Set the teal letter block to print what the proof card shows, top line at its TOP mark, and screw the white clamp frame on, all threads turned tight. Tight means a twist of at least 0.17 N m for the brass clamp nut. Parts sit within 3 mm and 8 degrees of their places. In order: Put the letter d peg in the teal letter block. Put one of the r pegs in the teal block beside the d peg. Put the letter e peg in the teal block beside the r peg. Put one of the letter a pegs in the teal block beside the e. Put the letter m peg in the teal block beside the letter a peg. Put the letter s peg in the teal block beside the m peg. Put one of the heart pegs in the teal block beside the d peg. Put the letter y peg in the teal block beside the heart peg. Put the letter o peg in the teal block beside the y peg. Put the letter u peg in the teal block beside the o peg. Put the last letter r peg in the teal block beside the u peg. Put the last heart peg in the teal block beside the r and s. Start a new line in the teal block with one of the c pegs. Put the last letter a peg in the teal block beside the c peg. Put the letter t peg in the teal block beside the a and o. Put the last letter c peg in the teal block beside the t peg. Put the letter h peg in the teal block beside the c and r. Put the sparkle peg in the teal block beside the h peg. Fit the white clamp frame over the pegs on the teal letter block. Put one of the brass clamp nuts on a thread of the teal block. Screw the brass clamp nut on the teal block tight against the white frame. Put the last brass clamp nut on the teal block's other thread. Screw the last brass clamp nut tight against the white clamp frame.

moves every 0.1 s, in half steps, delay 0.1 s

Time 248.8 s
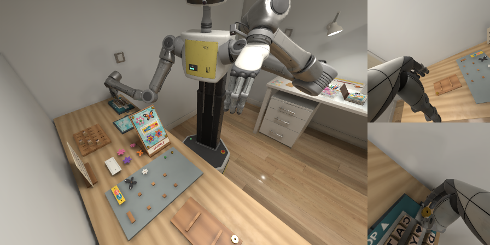C540 R343666557501600500422501562031t515527634i526574635m507575635r489543571e435640504 L538561350500600501554499584104t509510633i525388635m507387635r489387631e621564386

R501498504499390502500
R500496502496388501500t500501500m500498500
R501496504496388501500t501505500i500496500m500495500
R501496504496396501500t501508500i500492500m500492500e470492606
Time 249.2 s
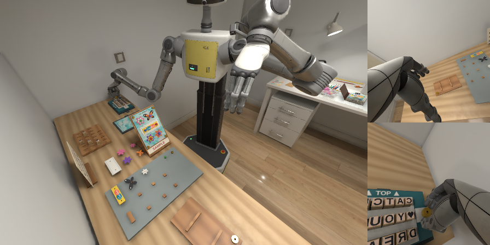C540 R343666557501600502401501484031t515527634i526574635m507574635r489543571e437647526 L538561350500600500554500584104t509510633i525388635m507387635r489387631e621564386

R501496504494434501500t501509500i500490500m500495500
Rt501503500i500496500m500495500
Rt500501500i500501500m500499500
R502498500498508500500t500505498i499499499m500498499
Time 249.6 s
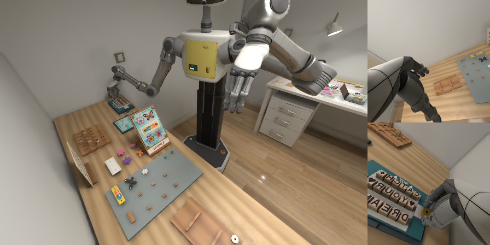C540 R343666557500600501421500439019t515532635i526567636m507568636r489543571e433646540 L538561351500600500554500584104t509510633i525388635m507387635r489387631e620564386

R500500502500546500500t501510497i499496499m500496498r500500497
R500500502500586500500t501507498i499498499m500497498
R502498500500606500500t500507498i499497499r500500497e524498385
R501498498502612500500t500508498m500497499r500500497
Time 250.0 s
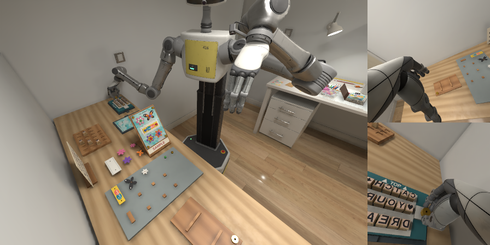C540 R343666557500600500405500468018t516533634i526567635m507567635r489543569e436647532 L538561351500600500554500584104t509510633i525388635m507387635r489387631e620564386

R500500498502612500500t501509498i499495499m500496499r500500497
R500498500504610499500t501510498r500500497
R500498500504610499500t501510497m500495498r500501497
R500500498504610499500t500510497r500501497
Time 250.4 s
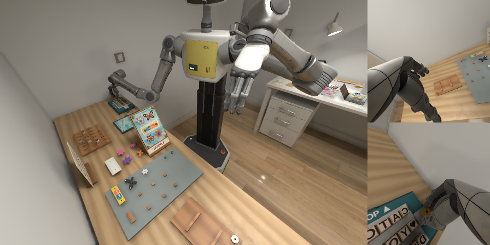C540 R343666557500600498413501549017t516533634i525567635m507567635r489543565e436642508 L538561350500600500554500584104t509510633i525388635m507387635r489387631e620564386

R500500498504610499500t500510497
R498500500504610499500t500510497i499494498r500501498
R498498500503610497500t500509497
R499498502501612498500t500510497r500501499
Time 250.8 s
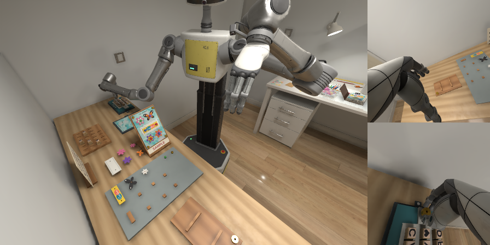C540 R343666557500600499477501597017t516534634i525567635m507567635r489544562e427631498 L538561350500600500554500584104t509510633i525388635m507387635r489387631e621564386

R499498502502612500500t500509498r500502499
R499498502502610500500t500507498i500496499m500496499r500501499
R500498502500610498500t500503500i500499500m500499500r500499500
R500498502498602499500t500500499i500501500m500501500
